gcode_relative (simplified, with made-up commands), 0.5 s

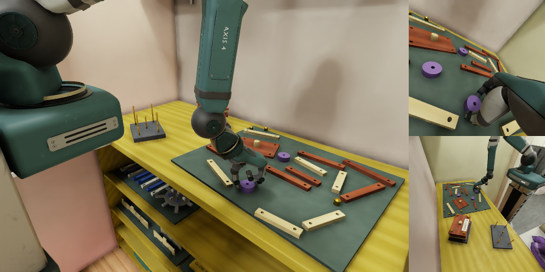R 394 -228 27, 7 8 -99, 70 -71 -1, 20, tips 15 22 124, 15 71 125, 6 43 71. Base. Camera -106 -461 424, 72 55 -42, 60 -80 -1

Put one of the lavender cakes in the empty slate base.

G91 G1 X0.2 Y-0.3 Z47.8 A0.0 B0.0 C0.0 S5.3
M100 (middle) 0.1 0.1 -4.7
